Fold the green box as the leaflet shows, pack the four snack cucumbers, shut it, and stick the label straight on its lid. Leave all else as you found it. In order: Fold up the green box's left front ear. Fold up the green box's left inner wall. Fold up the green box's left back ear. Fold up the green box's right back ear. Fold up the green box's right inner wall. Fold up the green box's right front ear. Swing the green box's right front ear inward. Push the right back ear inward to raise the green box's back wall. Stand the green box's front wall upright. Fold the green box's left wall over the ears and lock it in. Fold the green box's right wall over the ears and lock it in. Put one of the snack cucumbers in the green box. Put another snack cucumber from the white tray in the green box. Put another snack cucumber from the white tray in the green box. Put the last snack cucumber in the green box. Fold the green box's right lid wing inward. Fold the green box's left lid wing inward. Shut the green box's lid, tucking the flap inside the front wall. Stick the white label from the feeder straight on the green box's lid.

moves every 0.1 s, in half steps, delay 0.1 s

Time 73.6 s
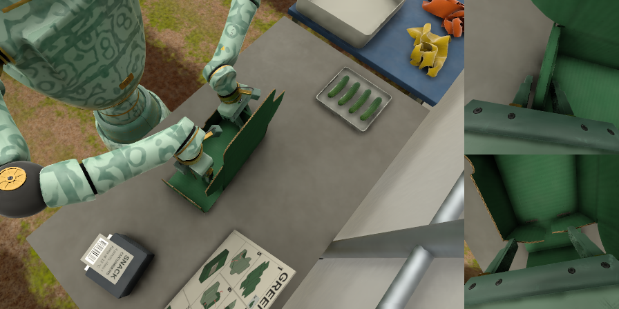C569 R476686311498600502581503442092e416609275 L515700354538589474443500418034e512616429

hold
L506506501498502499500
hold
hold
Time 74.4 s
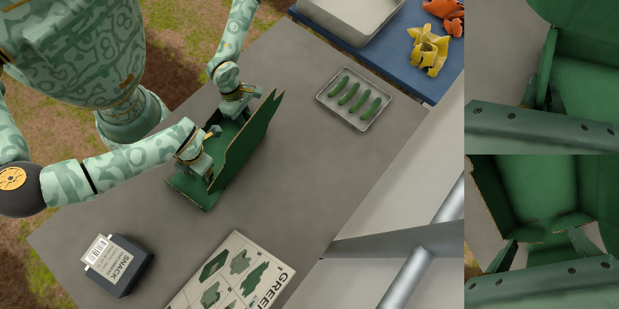C569 R476686311498600502581503442092e416608276 L515699354536589471442497419018e513616431

hold
hold
hold
L506508501
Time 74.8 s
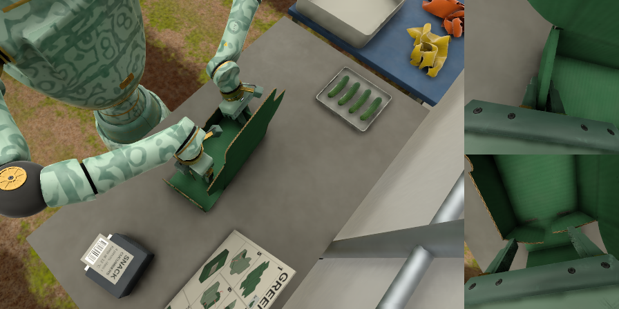C569 R476686311498600502581503442092e416608276 L515699354536589471442497419014e513616431

hold
hold
hold
hold
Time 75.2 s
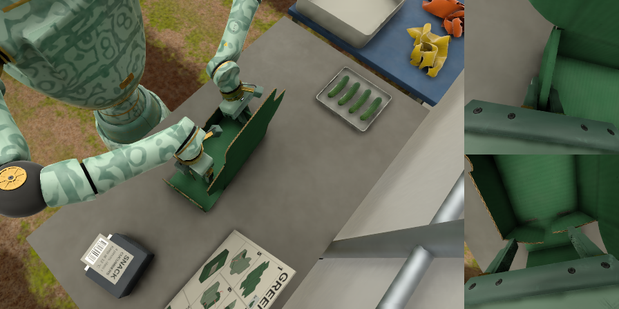C569 R476686311498600502581503442092e416608276 L515699354536589472442498419012e513616431

hold
hold
L504504499
L504502499
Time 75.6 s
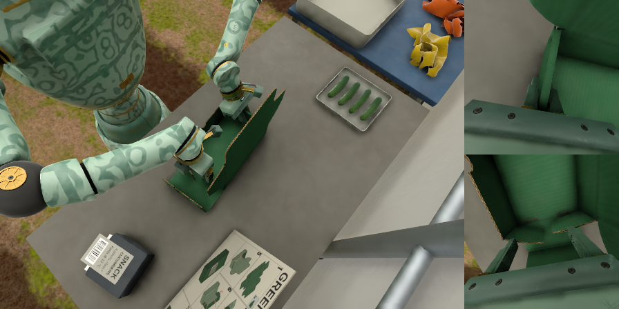C569 R476686311498600502581503442092e416608276 L515699354537589472442498419011e513616431

L504500499
L504496499500498498500
hold
L504498499500500498495
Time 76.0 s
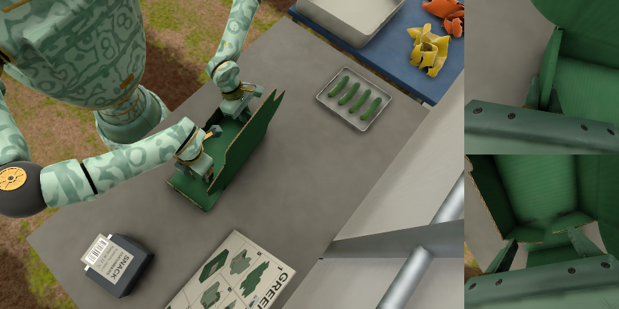C569 R476686311498600502581503442092e416608275 L516699355537589472443499418010e513616431

hold
hold
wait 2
L504506499
L506512499500500498500
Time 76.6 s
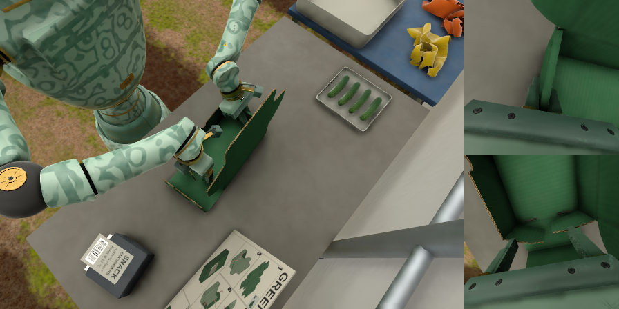C569 R476686311498600502581503442092e416608275 L516699355538589473443499418009e513615430

L506514499501498498500
L508520498
L510526500501496496500
L510530500503496495500
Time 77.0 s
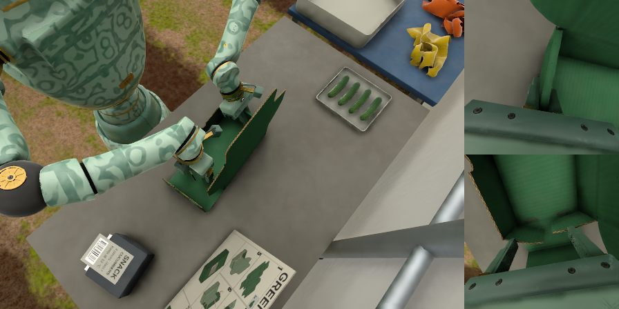C569 R476686311498600502581502442092e417608276 L516700355538589473442500418009e512616430

L512530499
hold
hold
hold
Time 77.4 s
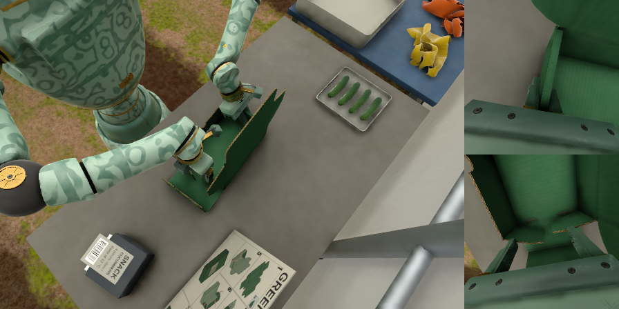C569 R476686311498600502581502442092e417609276 L516700355538589473442500418009e512617430

hold
hold
L513528501505494495525
L516530504507494494500
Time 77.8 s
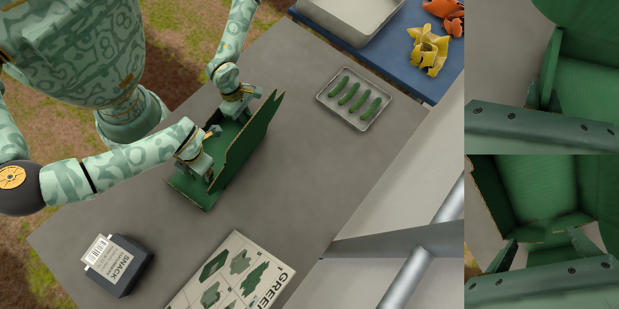C569 R476686311498600502581502442092e417609276 L516700355538589473442500418009e512617430

L516530506508492492500
L518526506508492490500
L518528506506494492500
L517528504504494493500
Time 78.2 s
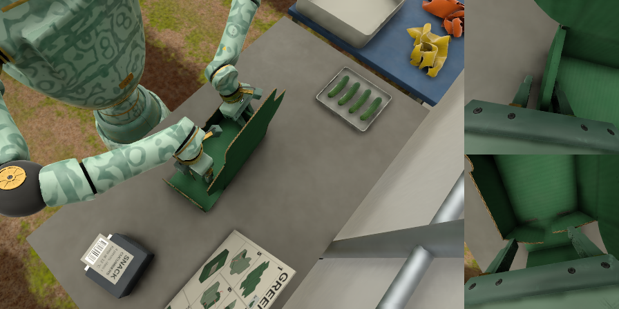C569 R476686311498600502581502442091e417609276 L517701356541589480445506417034e512616427

hold
hold
R499492496498502500460 L514524499
R496464493498508500460 L512522499497500497500
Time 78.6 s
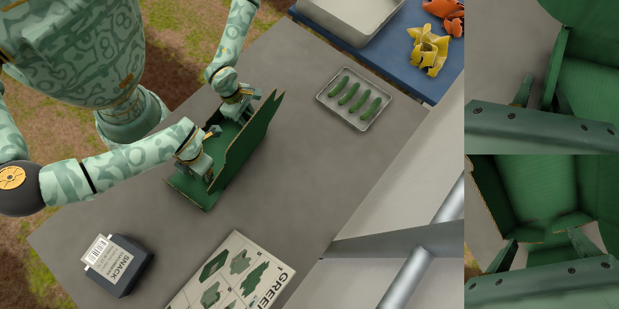C569 R476686311498600502581502442091e417609276 L517701356542589482446508416034e512616427

R499460486498520499460
R494480483498530499500 L508520500
R491492480498536500500e488478493
R492494477500536500500
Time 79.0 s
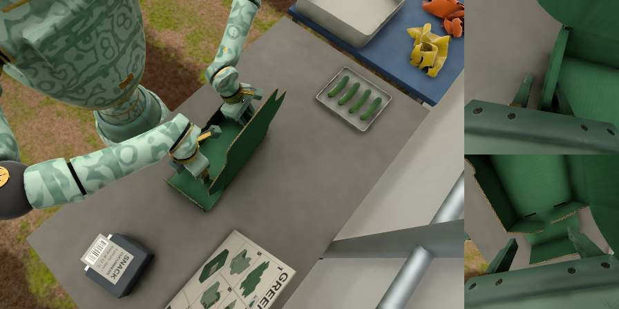C569 R474680308499600501572501431092e414604274 L517701356542589481446507416034e512616427

R493494479500536500460
R490494478500536500500
R491494480500536500500
R493494479500536500500
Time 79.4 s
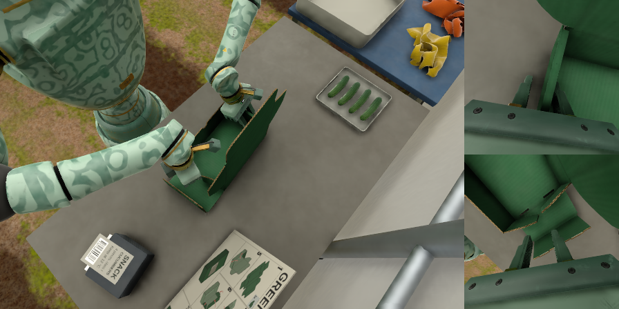C569 R471678303500600500547501412036e409599271 L517701356542589481446507416034e512616427

R490498478500536500500
R486504475500536502500
R484506475500536502500
R484506475500538500500
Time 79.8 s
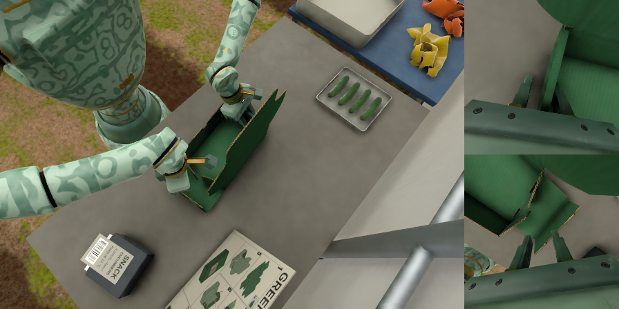C569 R468677298500600500521501402036e405598269 L517701356542589481446507416034e512616427

R486506475500538500500
R486506475500536500500
R484506475500536500500
R484506475500536500500
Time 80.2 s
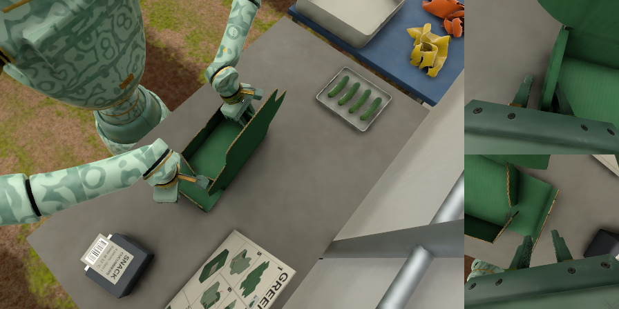C569 R465678293500600500496500400036e402597267 L517701356542589481446507416034e512616427

R486508477500536502500
R486512479500536502500
R489514482500536500500
R492518483500536500500
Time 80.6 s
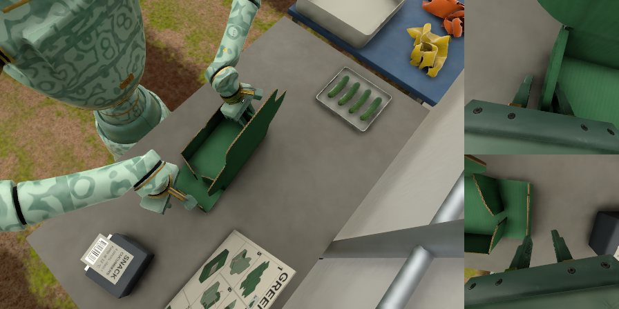C569 R461680287500600500465500406036e397597265 L517701356542589481446507416034e512616427

R492520483498536500500e496498499
R492526485500532500500e496498499
R496556493500520500500e511524501
R502588500
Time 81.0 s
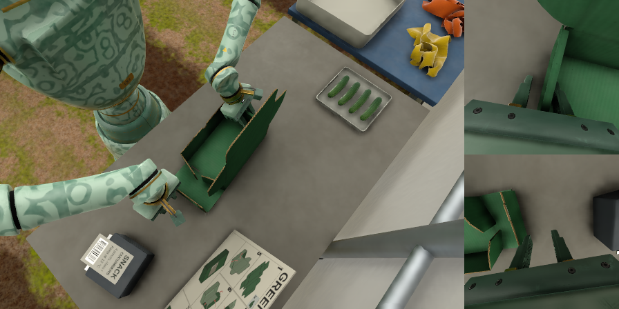C569 R459684285500600500444500417036e396597265 L517701356542589481446507416034e512616427

R510588506
R511572510
R514544513
R516518517500500500500
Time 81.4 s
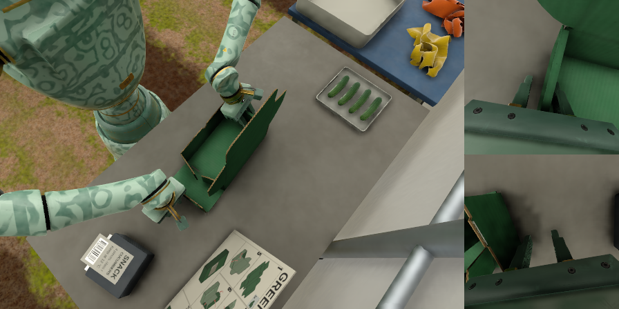C569 R460703286500600500442500419036e402608267 L517701356542589481446507416034e512616427

R514506517
R511504512502500500500
R508498508513500493500
R508492508523500484500
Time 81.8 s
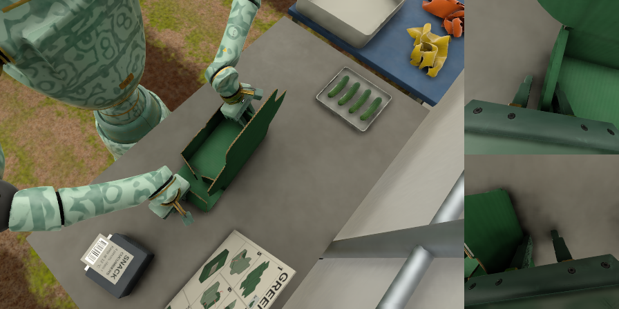C569 R462704289501600501441502419034e403609268 L517701356542589481446507416034e512616427

R509484512526500479500
R514478515526500479500
R518472522528498479500
R523466527528498479500
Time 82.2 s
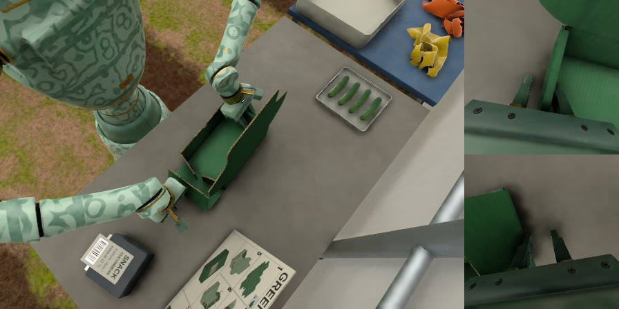C569 R463700291514597520443525422033e392612264 L518701356542589481446507416034e512616427

R530462538528500479500
R539460548530500478500 L501522498
R549464564532500478500
R549472564530500478500
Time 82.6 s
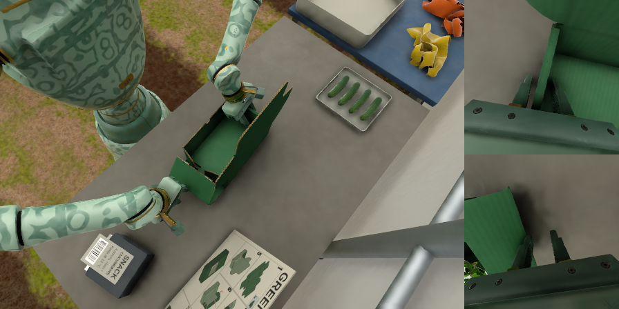C569 R468692296527588538448547428029e387615263 L519701357541589480445507417038e512616429

R502500501500500500500 L502502501500500500500
L502502500
R501506498497500503493
hold
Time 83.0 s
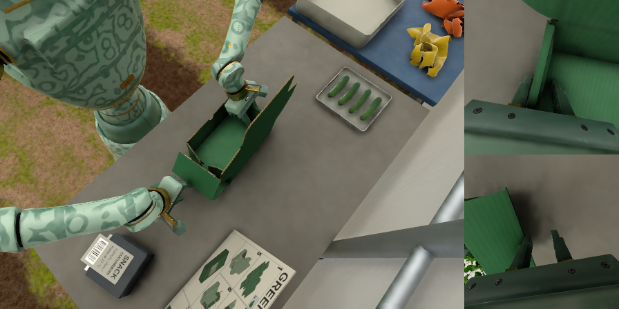C569 R469692297528587540449549429032e387615263 L520700358540590480444506417035e513616431

hold
hold
R500502502498500500500
R498512499493498504500
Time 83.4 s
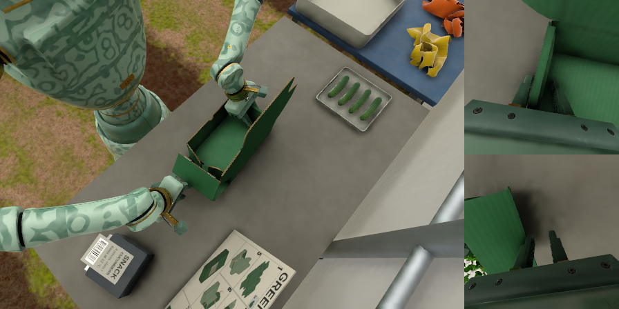C569 R469692297528587540449549430027e387615263 L520700358541589480445507417035e512616430

R495524495487496507500 L495502497
R494532491484496510500
R493532489481496513500 L497502497
R487518481479498515500 L497500497
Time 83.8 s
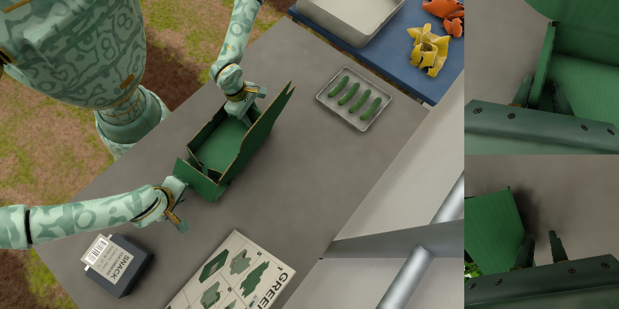C569 R468698295522592532448538424027e392615264 L520700358541589481445507417035e512616429

R481508474479500515500
R485502481486500510500
hold
R498500499
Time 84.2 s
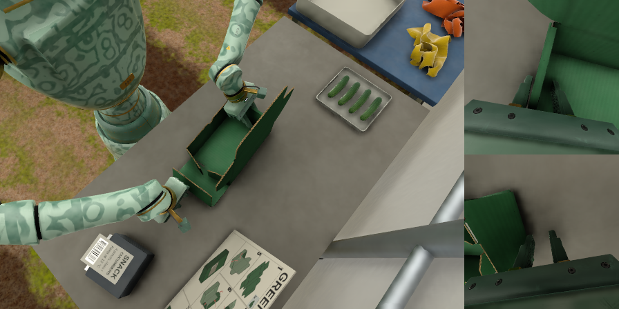C569 R465699291514597520445525420027e394612264 L520700357541589481445507417034e512616429

hold
L498500500
hold
hold
R498498500
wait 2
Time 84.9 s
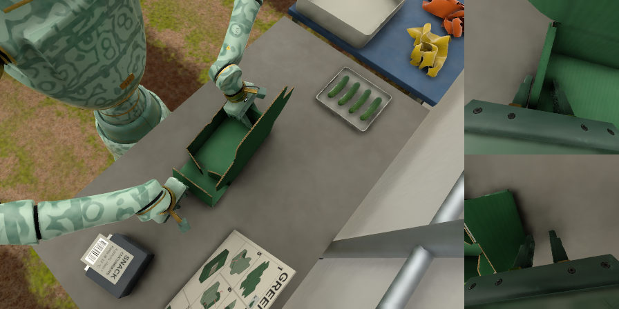C569 R465699291514597520445524420027e394612264 L520700357541589481445507417034e512616429

hold
R497458505486504501473 L503500503
R495416512474508504500e508428500 L508498508498500499500
R502410526470508505500e525418508 L511498512497500497500
R512426538472506505500 L509500510497500497500
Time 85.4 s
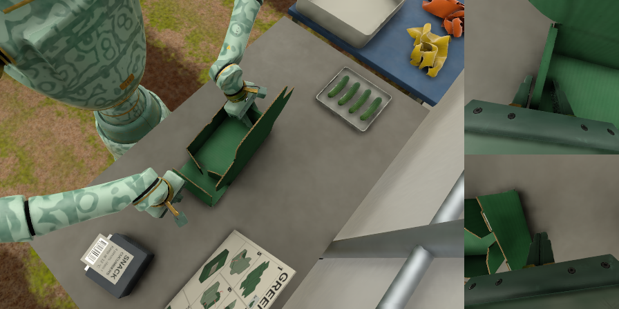C569 R464690292513599510443516419000e394605264 L520700358542589480445507417034e512616430

R521448551478504503500 L508506506
R526470557484502502500 L507516504501500498500
R531498560490500502500 L507522502
R530526556 L509526502
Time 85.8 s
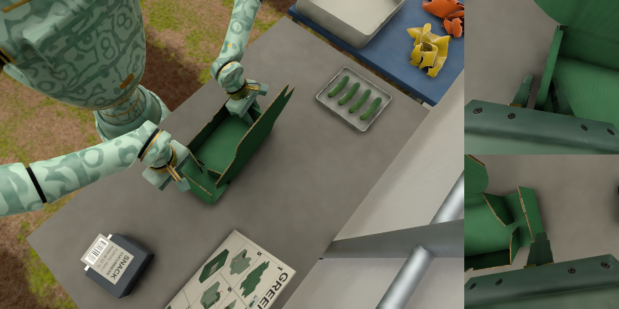C569 R469678304512599492440500420000e410593272 L522700359543588480445508417034e512616431

R525554541 L509526504
R519566528
R526548531
R534520539 L508524500
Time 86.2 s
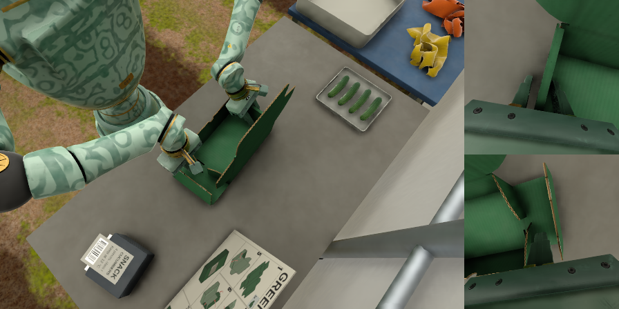C569 R473688312511599491440499420000e417599276 L522701359542589481445508417034e512616431

R538506544
R532502537
R509500496
R490500453
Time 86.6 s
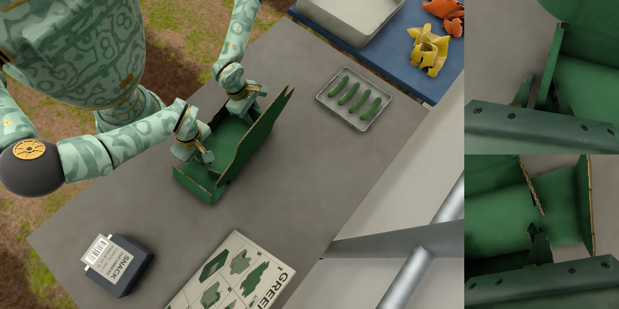C569 R479691321511599491440499420000e425602283 L521701359542589481445508417034e512616431

R500500434
R524500438
R544500462
R555502489
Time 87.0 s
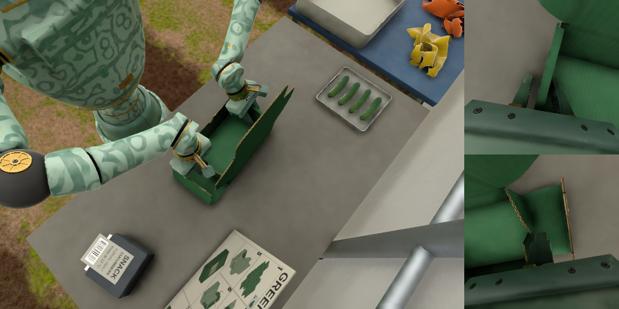C569 R481691308511599492440500420000e421603279 L521701359542589481445508417034e512616431

R553502514
R540500527
R505498511
R472498486
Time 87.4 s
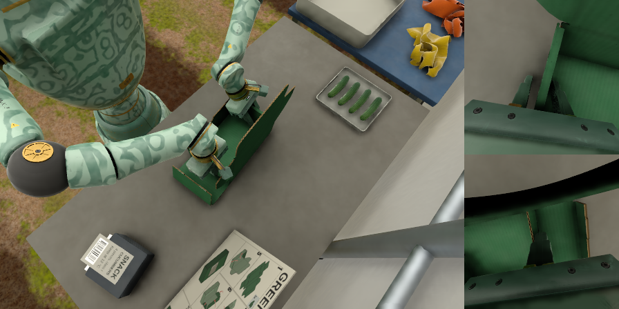C569 R490691311511599492440500420000e426605284 L521701359542589481445508417034e513616431

R456496472
R456496474e464482470
R474500486
hold
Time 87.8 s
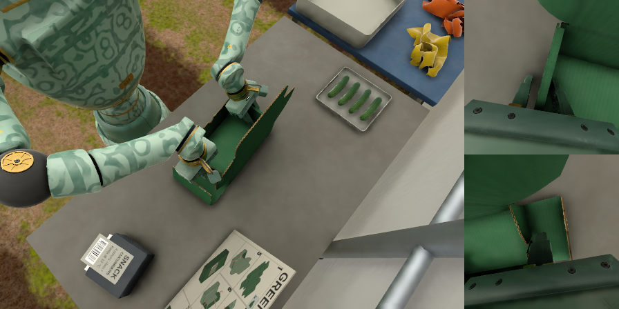C569 R481689307512599491440500420000e419602277 L521701359542589481445508417034e512616431

hold
hold
hold
hold
R505502497
